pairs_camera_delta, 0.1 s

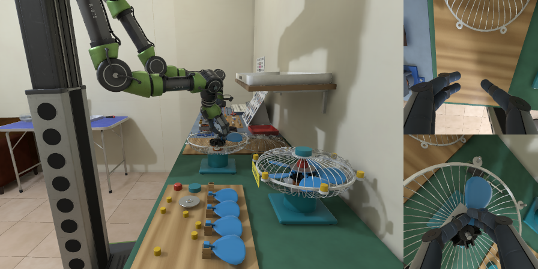R 89 3 1017, 45 87 21, 60 -12 -79, 0, tips 0 -9 144, 12 2 144, -12 12 148. L 88 -79 1326, 3 97 25, -7 25 -97, 36, tips 0 27 146, 12 -26 146, -12 -26 147. Base. Camera 407, -3 -97 -25

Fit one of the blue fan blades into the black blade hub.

R: position x=+0 y=+0 z=+1 rotation rx=-0.1 ry=-3.4 rz=-0.8 thumb thumb_x=+0 thumb_y=+1 thumb_z=+0 index index_x=+0 index_y=-1 index_z=+0 middle middle_x=+0 middle_y=-4 middle_z=-1 | L: position x=+0 y=+0 z=+0 grip=-1 thumb thumb_x=+0 thumb_y=+0 thumb_z=+0 index index_x=+0 index_y=+1 index_z=+0 middle middle_x=+0 middle_y=+0 middle_z=+0
